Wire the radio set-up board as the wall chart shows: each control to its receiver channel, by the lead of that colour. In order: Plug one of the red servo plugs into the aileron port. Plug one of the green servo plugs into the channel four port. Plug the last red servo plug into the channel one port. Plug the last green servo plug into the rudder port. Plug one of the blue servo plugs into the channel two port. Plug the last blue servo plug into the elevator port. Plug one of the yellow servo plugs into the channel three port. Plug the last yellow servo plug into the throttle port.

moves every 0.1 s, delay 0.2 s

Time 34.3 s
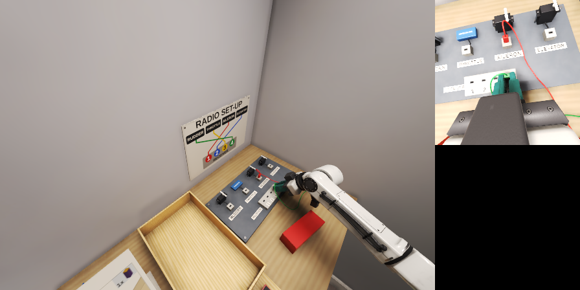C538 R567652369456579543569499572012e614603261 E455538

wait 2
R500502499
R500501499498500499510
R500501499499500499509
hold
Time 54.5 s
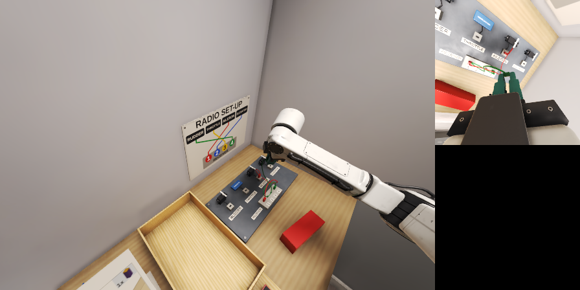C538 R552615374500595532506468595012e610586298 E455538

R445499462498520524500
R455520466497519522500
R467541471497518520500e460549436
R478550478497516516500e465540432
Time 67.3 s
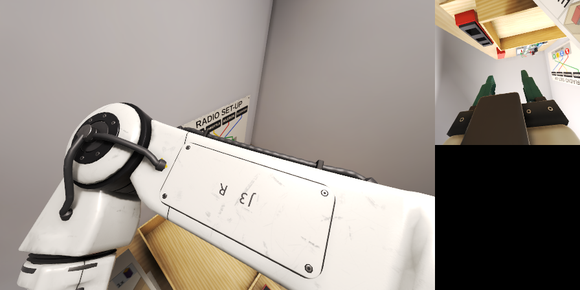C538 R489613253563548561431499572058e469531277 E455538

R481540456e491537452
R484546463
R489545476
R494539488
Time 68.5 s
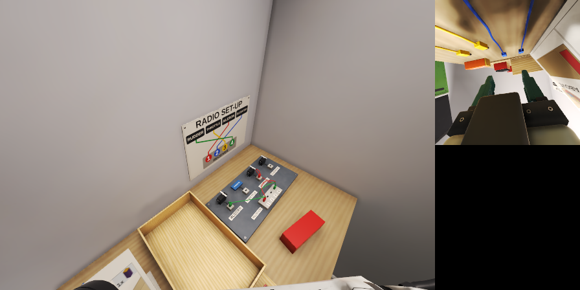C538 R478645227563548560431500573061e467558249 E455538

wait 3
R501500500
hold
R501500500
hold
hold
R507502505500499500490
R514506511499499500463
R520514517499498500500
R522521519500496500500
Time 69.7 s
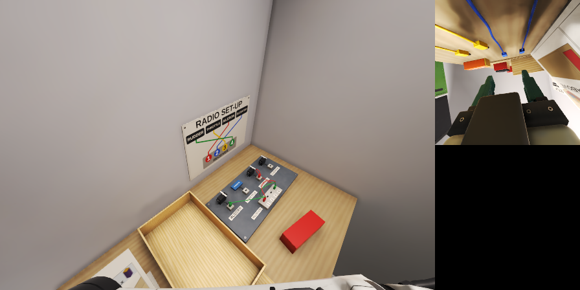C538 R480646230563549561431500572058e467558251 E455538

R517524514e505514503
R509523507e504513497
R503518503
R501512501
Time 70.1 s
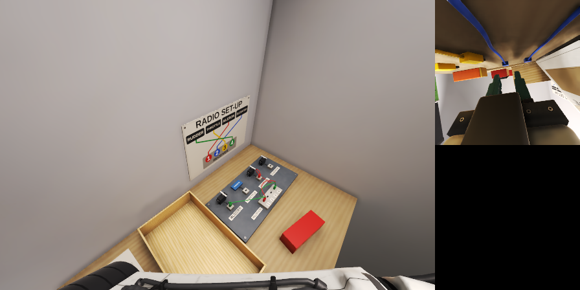C538 R487654235561548563428500569026e469562254 E455538

R500506500
R500503500
R500501500
hold
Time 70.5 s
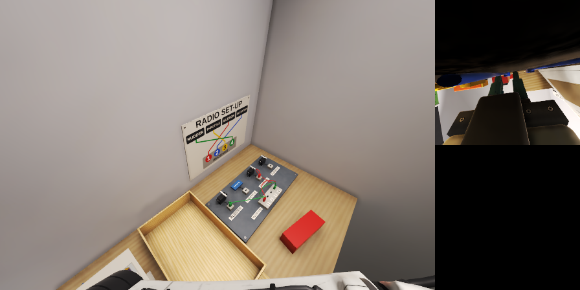C538 R487659236561548563428500569024e470566253 E455538

R500501500499499500476
hold
hold
hold
hold
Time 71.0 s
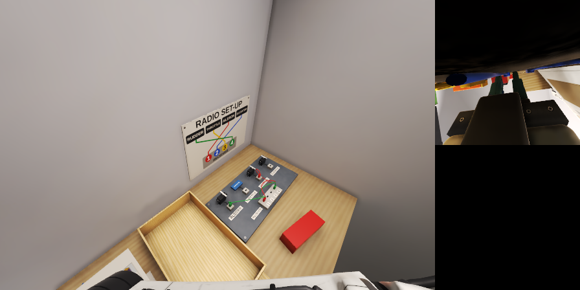C538 R487659236560549563427500569015e470566253 E455538

hold
hold
hold
R502489499
R503475500
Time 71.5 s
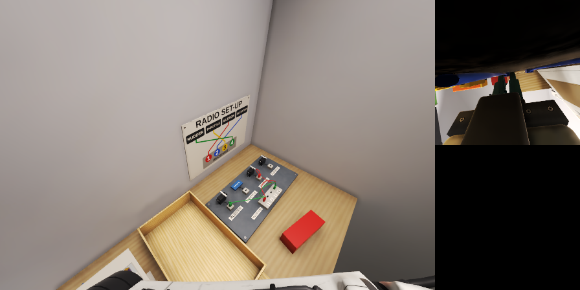C538 R487659236560549564427500569012e470566253 E455538

R506461506500501500500e493470519
R512454511e494464525
R518447515496502498500e497457535
R522444518492503497500
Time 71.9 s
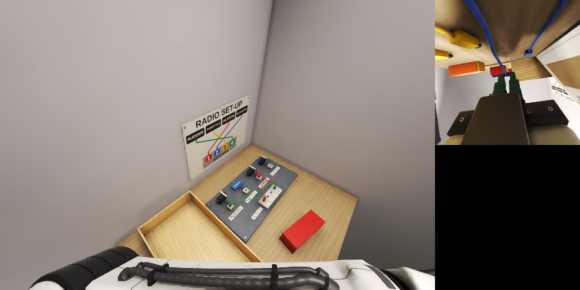C538 R490644238560549563428500569012e468555261 E455538

R524444521489504497500
R526445522486505496500
R525445523483506497500
R522446525482507499500e541450564
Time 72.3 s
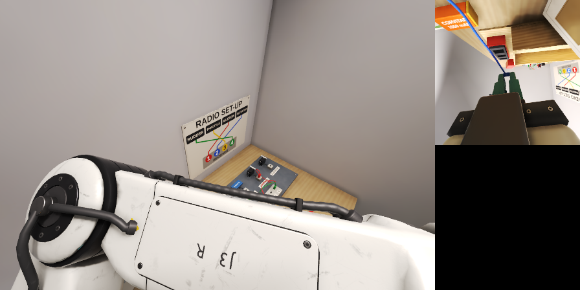C538 R500621246565556551431514571012e472535283 E455538

R516447528480509501500e555447565
R509448531479510502500e568450563
R502450534478511505500
R495452536478511507500
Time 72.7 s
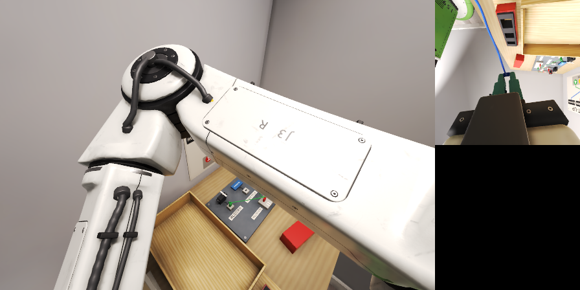C538 R506599258568568525439534572012e494514311 E455538

R492454540479513510500
R490456542481514513500e594489532
R493458544483516516500e596504525
R498459545484517518500
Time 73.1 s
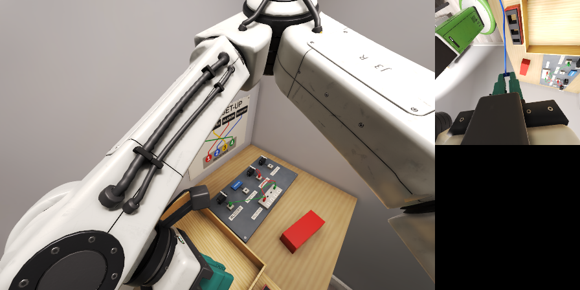C538 R504579274559580491446547570012e532502329 E455538

R505459546487519520500
R511460546490520521500
R518463545494522522500
R525467544497524522500e591511473
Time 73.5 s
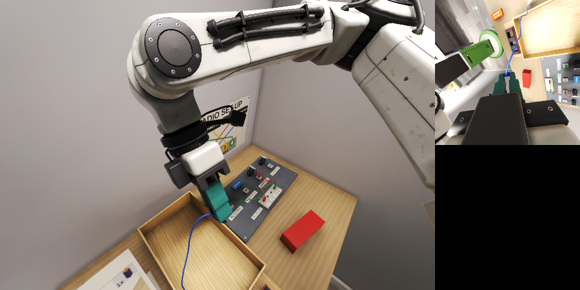C538 R505562293528588463452547574012e572504332 E455538

R535473541500527522500e591514461
R543480538503528521500e589519450
R550487532506528518500e582522440
R555493526508527514500e572524433
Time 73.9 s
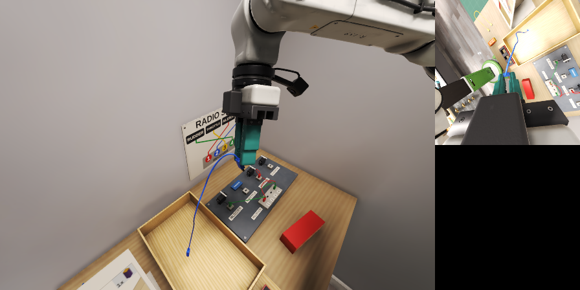C538 R519551311483590460471534589012e611511317 E455538

R559498522509527511500e561526428
R561499520509527508500e550525426
R563500517509527505500e539521425
R564500513509526503500e530517424
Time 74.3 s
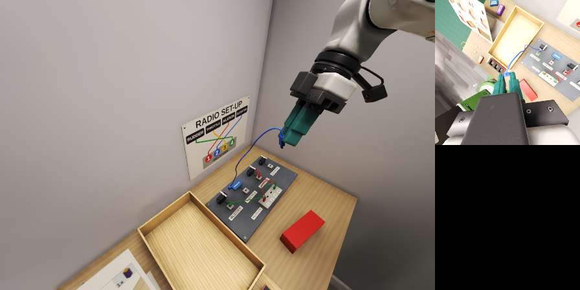C538 R543549321455588484504520598012e639521287 E455538

R565499510509526501500
R566499510508525499500
R566500516506524498500
R564500523505523497500e503505466
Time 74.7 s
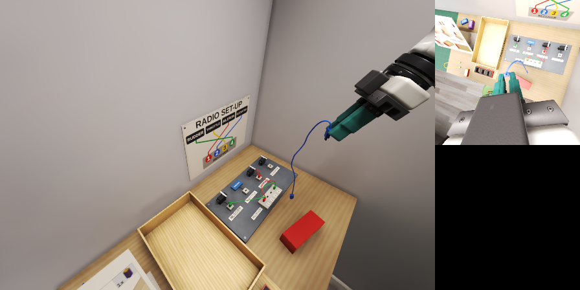C538 R571549327452587514540508591012e649529257 E455538

R559501531503520497500e501496483
R555500536503517496500e500495498
R549501538502511497500e500498512
R543501537e499498518
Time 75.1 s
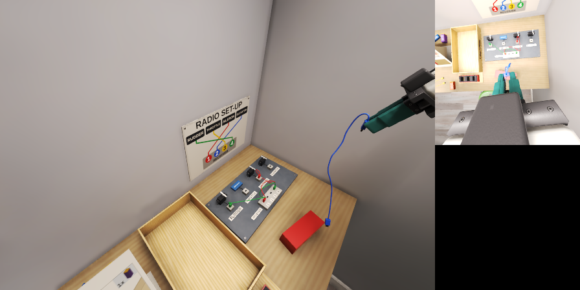C538 R596549339462587531566501576012e650531248 E455538

R538501535500501499500
R534502532
R530504529
R527510526e498501520
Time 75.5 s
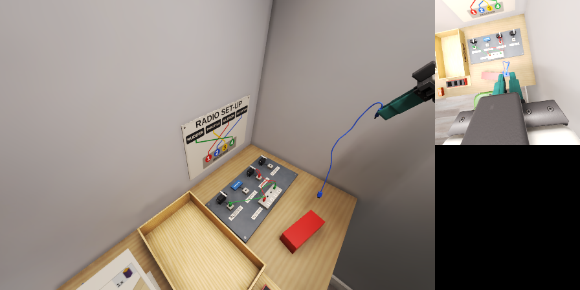C538 R612549352464587533569500573012e649530253 E455538

R523517523e499504515
R519524520
R512536516
R504546511e498526504
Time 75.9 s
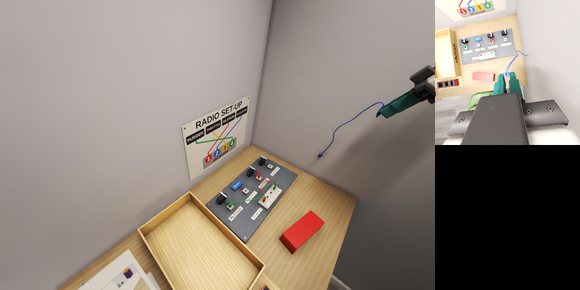C538 R624556363464587533569500573012e648533262 E455538

R492553504e498531497
R480552499e497533494
R466549497e496532495
R456546496e495530496
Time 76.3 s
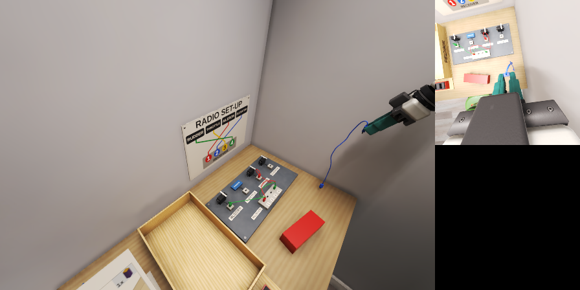C538 R622577366465587533569500573012e647546263 E455538

R450542495e494528499
R447538494e493526502
R445537494
R445536494
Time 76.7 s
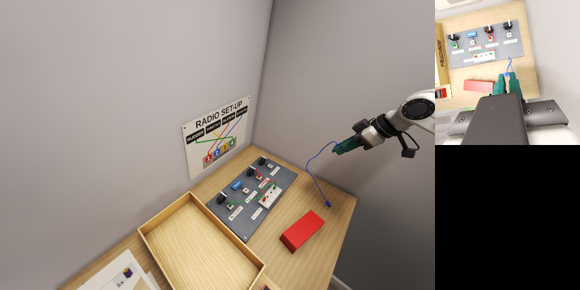C538 R601595363465588533569500573012e644557262 E455538

R446537495
R447538495
R449541494
R452544494
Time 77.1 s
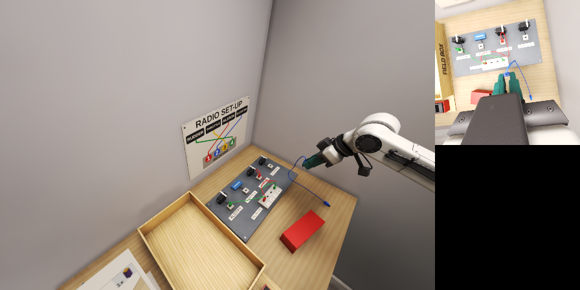C538 R581609361465587533569500573012e640567265 E455538

R459550495e478534504
R468554496e478532500
R480550497
R489541498
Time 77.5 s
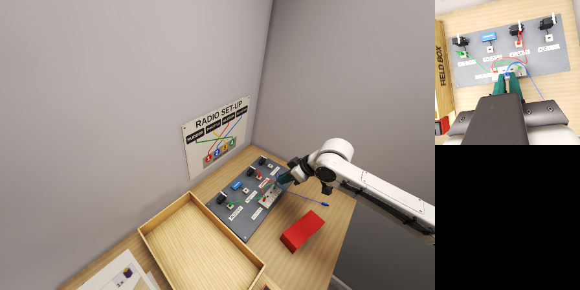C538 R562630359465587533568500573012e632582268 E455538

R497528499
R499518499
R500510499
R500504500
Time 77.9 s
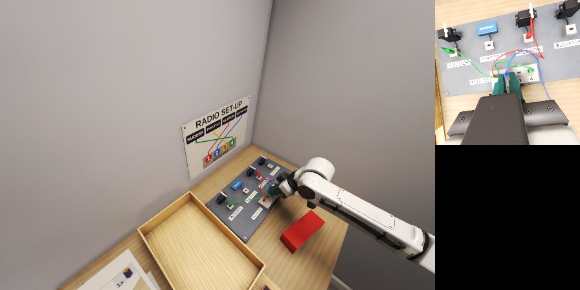C538 R558646358465587533568500573012e624592266 E455538

R501501500
hold
hold
hold
hold
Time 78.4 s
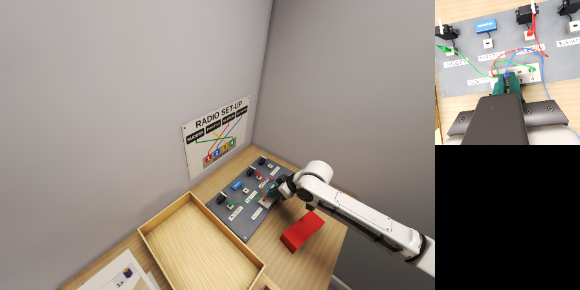C538 R558647358465587533569500573012e624592266 E455538

R500504500
R500507500
R499508500
R500506500
R500505500
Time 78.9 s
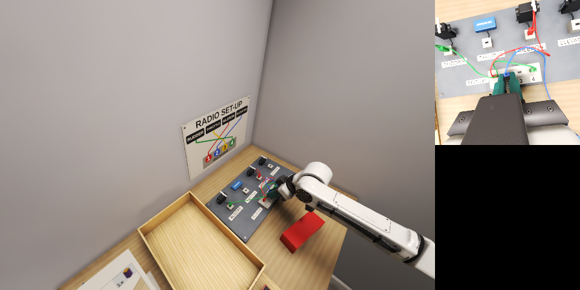C538 R558649358465587533569500573012e624593266 E455538

R500504500
R500503500
R500502499
R500501497
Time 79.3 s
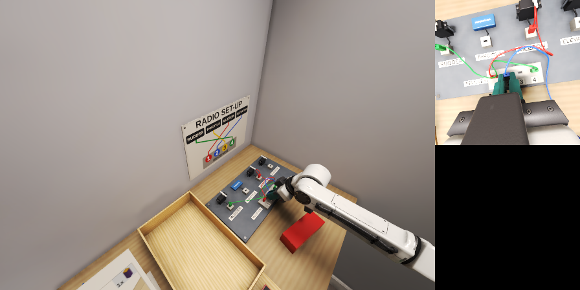C538 R558651358465587533568500573012e623594265 E455538

R500501496
R501502500
R500502504
R500503502
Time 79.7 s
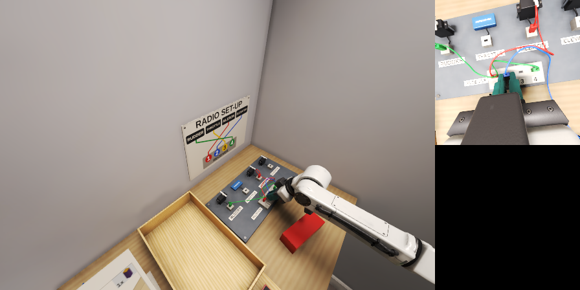C538 R558651358464587534569500573012e623594265 E455538

R500503499
R500505498
R500506499
R500507499
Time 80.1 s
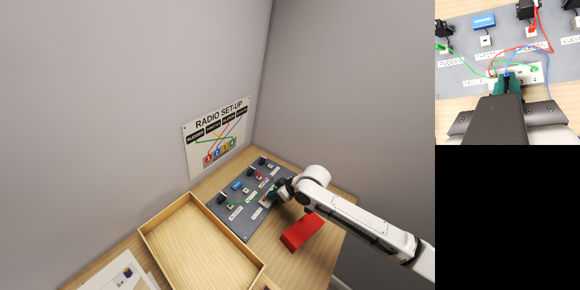C538 R558652358464587534569500573012e623594265 E455538

R500507499
R500507499
hold
hold
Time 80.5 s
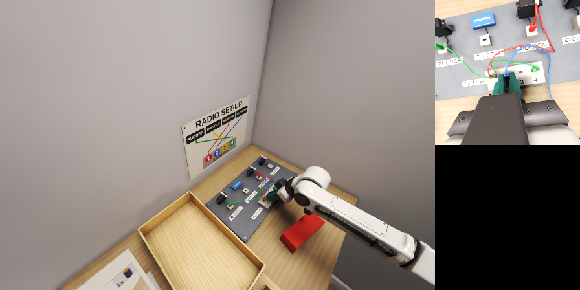C538 R558653358464587534569500573012e622595265 E455538

R500502499
R500501500499500499510
R500500500499500500509
hold
hold
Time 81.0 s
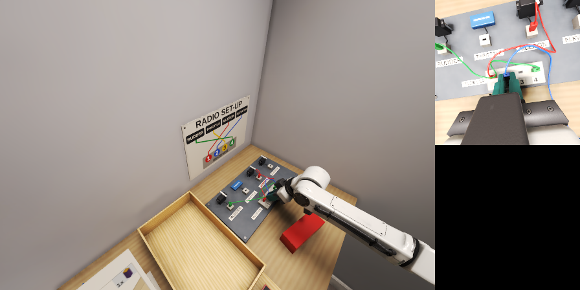C538 R558653358464587534569500573012e622595265 E455538

hold
hold
R500499500
R501493499
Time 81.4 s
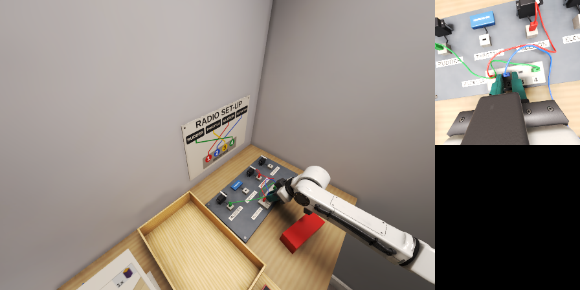C538 R558653358464587533569501573021e622595265 E455538

R503485497
R504477496
R505471496
R505464497500500499500
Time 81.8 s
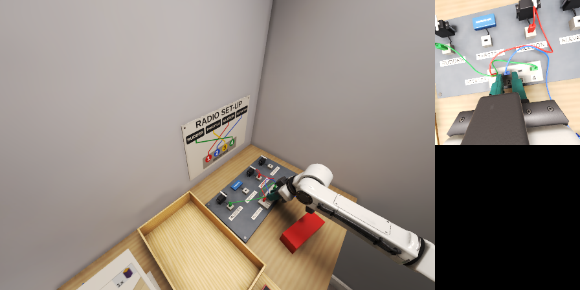C538 R559648357464587533569501573021e624593264 E455538

R505458497498499496503
R510454497494496488500
R516454497489494480515
R521465498486492475500e511440556
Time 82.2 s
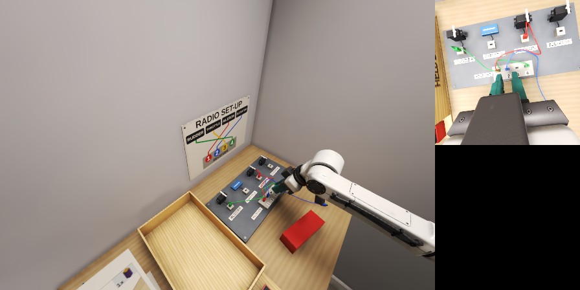C538 R562631355471591529567497574021e630583270 E455538

R525480499485491472520
R529495500484491471500
R530505501484491471513
R532513502484491471500e479473543
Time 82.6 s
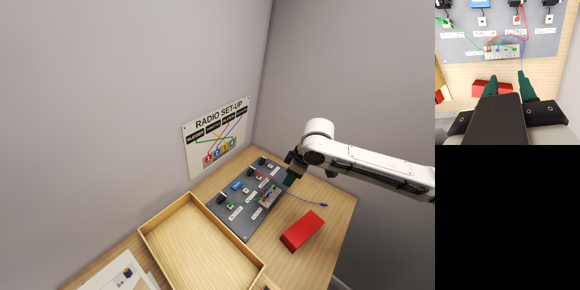C538 R570621355501599511556490582048e633565287 E455538

R533518503484491471504e474468545
R534523504484491470500e468477543
R535525505485491470500e464494537
R533527504485491471500
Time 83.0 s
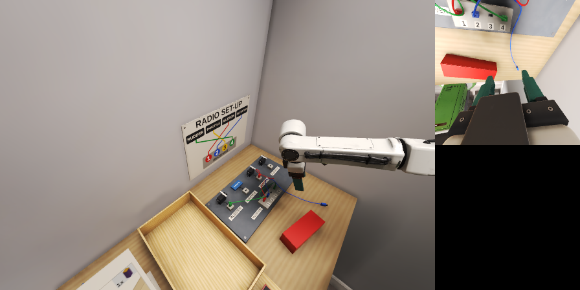C538 R586628356548587490538490592060e620549310 E455538

R531527504485491472500
R525523504487492476500
R519518503490494481500
R512514502495496488500
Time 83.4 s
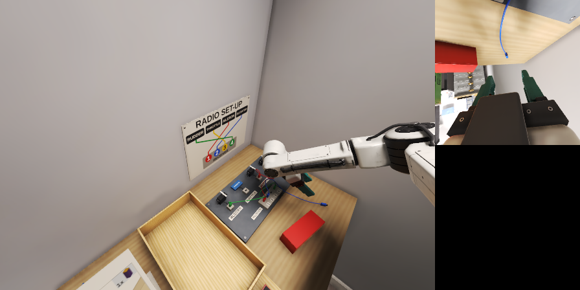C538 R599639358579559482524497597060e604555321 E455538

R506512501498498495500
R503508500499499499500
R501505499
hold
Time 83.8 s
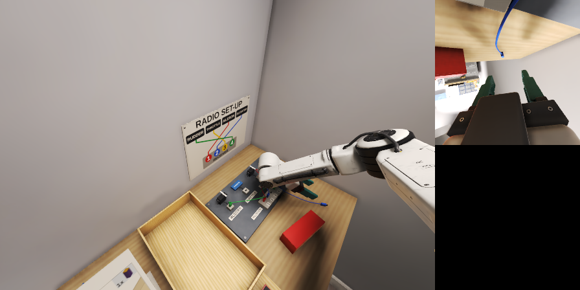C538 R602644359586548482520500598060e598560323 E455538

R500501500
hold
hold
hold
R507501497500500500493
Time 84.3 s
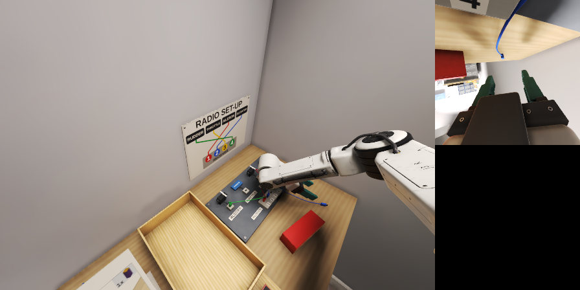C538 R603644359586549483520500598060e598560323 E455538

R514503494500500500476
R523507491500501500500
R527511490500501500460
R526517489500501500468
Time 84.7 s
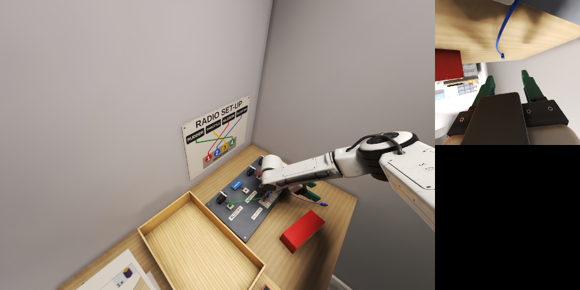C538 R607645358586548483520500598055e600561322 E455538

R522521491501501499500e504510493
R514522494e498511496
R507519498500500500500
R502514499
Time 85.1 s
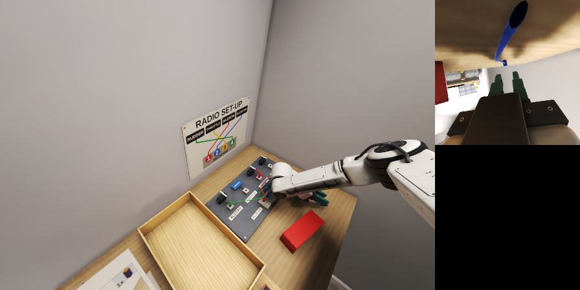C538 R617654354586548481522499598019e604565317 E455538

R500509500
R500505500
hold
R500501500
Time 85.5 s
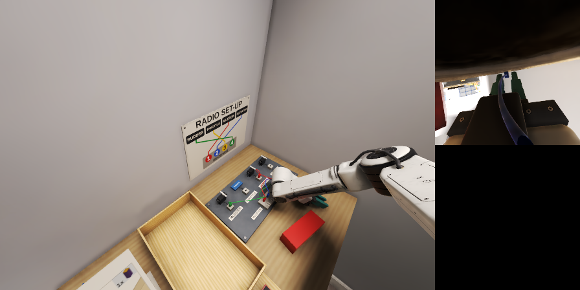C538 R618659353586548481522500598019e602568317 E455538

R500501500500500500481
hold
hold
hold
hold
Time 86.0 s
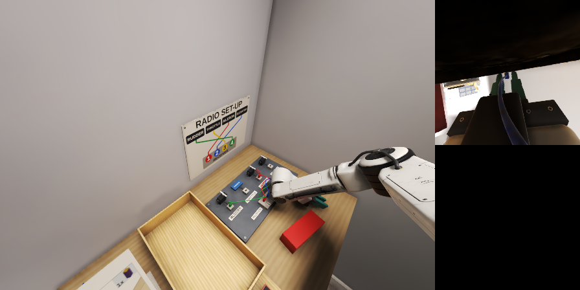C538 R618659353586548481522500598013e602568317 E455538

hold
hold
hold
R498490502501501501500
R495480504503503502500
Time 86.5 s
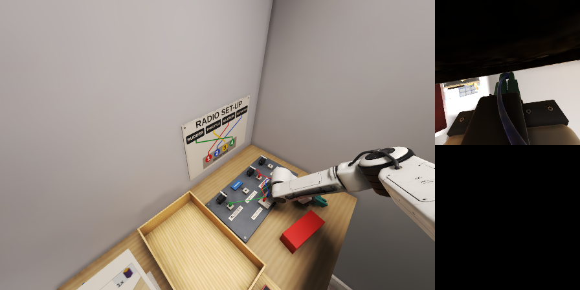C538 R618659354586548481522500598007e602568317 E455538

R491475510510509503500
R486478514516515504500
R481482518521520506500
R478485521524522507500e503494500
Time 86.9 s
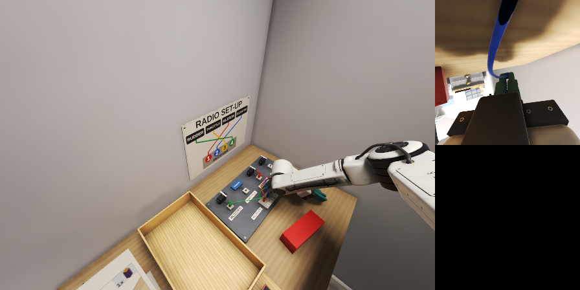C538 R615651356582553479530491595007e605564317 E455538

R477487523525523507500e501494502
R477489525525523507500
R476491526525523508500
R476492526526522508500
